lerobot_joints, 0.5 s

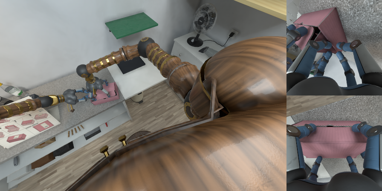R joints 14 77 -103 89 74 -77 46, 653 75 108, 5 -1 -100, 85 53 3, 150, tips 0 -83 179, 81 0 179, -3 86 178, -85 3 178. L joints 47 91 -138 89 9 26 60, 706 191 91, 20 -75 -63, -17 61 -78, 27, tips 0 24 179, 24 0 179, 1 -23 178, -24 0 179. Torso joints 523. Base. Camera 91 -31 849, 40 -24 -88, -51 -86 0
{"right_j1.pos": 13.9, "right_j2.pos": 76.9, "right_j3.pos": -102.6, "right_j4.pos": 88.7, "right_j5.pos": 73.9, "right_j6.pos": -77.4, "right_j7.pos": 46.5, "right_grip.pos": 77, "right_thumb_x.pos": 0.0, "right_thumb_y.pos": -82.9, "right_thumb_z.pos": 178.8, "right_index_x.pos": 81.5, "right_index_y.pos": 0.3, "right_index_z.pos": 178.7, "right_middle_x.pos": -2.7, "right_middle_y.pos": 86.3, "right_middle_z.pos": 178.3, "right_ring_x.pos": -85.2, "right_ring_y.pos": 3.3, "right_ring_z.pos": 178.3, "left_j1.pos": 46.9, "left_j2.pos": 90.9, "left_j3.pos": -137.9, "left_j4.pos": 88.7, "left_j5.pos": 9.1, "left_j6.pos": 26.4, "left_j7.pos": 59.6, "left_grip.pos": 14, "left_thumb_x.pos": 0.0, "left_thumb_y.pos": 23.6, "left_thumb_z.pos": 178.8, "left_index_x.pos": 24.0, "left_index_y.pos": -0.1, "left_index_z.pos": 179.1, "left_middle_x.pos": 1.1, "left_middle_y.pos": -22.6, "left_middle_z.pos": 177.7, "left_ring_x.pos": -23.9, "left_ring_y.pos": 0.2, "left_ring_z.pos": 178.7, "t1.pos": 523.3, "forward.pos": 0.0, "left.pos": 0.0, "turn_left.pos": 0.0}

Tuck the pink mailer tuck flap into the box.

{"right_j1.pos": 13.8, "right_j2.pos": 74.4, "right_j3.pos": -100.3, "right_j4.pos": 84.4, "right_j5.pos": 80.7, "right_j6.pos": -78.9, "right_j7.pos": 41.0, "right_grip.pos": 73, "right_thumb_x.pos": 0.0, "right_thumb_y.pos": -82.4, "right_thumb_z.pos": 178.8, "right_index_x.pos": 82.0, "right_index_y.pos": -0.3, "right_index_z.pos": 178.5, "right_middle_x.pos": 2.6, "right_middle_y.pos": 79.5, "right_middle_z.pos": 179.5, "right_ring_x.pos": -80.4, "right_ring_y.pos": -3.7, "right_ring_z.pos": 179.4, "left_j1.pos": 46.7, "left_j2.pos": 91.2, "left_j3.pos": -138.2, "left_j4.pos": 89.1, "left_j5.pos": 8.8, "left_j6.pos": 25.3, "left_j7.pos": 59.4, "left_grip.pos": 14, "left_thumb_x.pos": 0.0, "left_thumb_y.pos": 23.6, "left_thumb_z.pos": 178.8, "left_index_x.pos": 33.3, "left_index_y.pos": 26.9, "left_index_z.pos": 180.2, "left_middle_x.pos": 0.1, "left_middle_y.pos": -24.7, "left_middle_z.pos": 179.5, "left_ring_x.pos": -24.0, "left_ring_y.pos": 0.2, "left_ring_z.pos": 178.7, "t1.pos": 522.4, "forward.pos": 0.0, "left.pos": 0.0, "turn_left.pos": 0.0}
